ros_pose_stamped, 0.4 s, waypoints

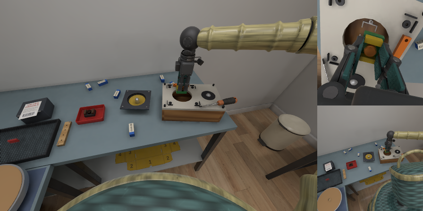R 677 -91 163, 0 0 -100, 100 4 0, 31. Base. Head 3 46. Camera 130 4 568, 69 4 -72, 6 -100 0
pose: {position: {x: 0.6775, y: -0.0915, z: 0.1630}, orientation: {x: -0.694, y: -0.720, z: -0.003, w: 0.001}}
gripper: {position: 0.0314}
base: {forward: 0.0000, left: 0.0000, turn_left: 0.000}
head: {pan: 0.058, tilt: 0.802}

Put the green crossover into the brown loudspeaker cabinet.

pose: {position: {x: 0.6685, y: -0.0999, z: 0.0834}, orientation: {x: -0.697, y: -0.717, z: 0.000, w: 0.002}}
gripper: {position: 0.0216}
